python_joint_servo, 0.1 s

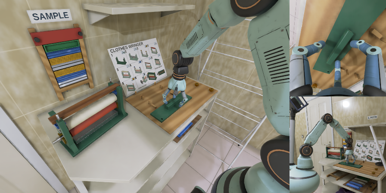R joints 21 25 108 5 39 -27, 423 -171 46, 0 0 -100, 100 3 0, 73, tips 0 -44 146, 39 22 146, -39 22 146. Torso joints 266. Base. Camera 102 371 524, 57 -56 -60, -68 -73 3
arm.servo_j([0.371, 0.443, 1.885, 0.088, 0.682, -0.470])
arm.gripper.move(0.073)
arm.move_thumb(0.000, -0.044, 0.146)
arm.move_index(0.039, 0.022, 0.146)
arm.move_middle(-0.039, 0.022, 0.146)
torso.move(0.266)
base.move(0.000, 0.000, 0.000)

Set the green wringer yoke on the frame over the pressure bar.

arm.servo_j([0.371, 0.455, 1.889, 0.090, 0.663, -0.472])
arm.gripper.move(0.053)
arm.move_thumb(0.000, -0.033, 0.145)
arm.move_index(0.026, 0.015, 0.144)
arm.move_middle(-0.026, 0.014, 0.144)
